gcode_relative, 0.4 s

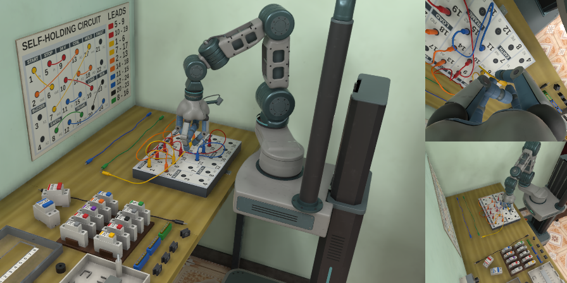R 375 -6 109, 0 0 -100, -4 100 0, 0, tips 0 28 121, 10 0 157, 0 44 158, -10 0 156. Base. Camera -162 1314 870, 29 -83 -47, -93 -36 6

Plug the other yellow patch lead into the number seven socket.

G91 G1 X0.1 Y-0.5 Z0.0
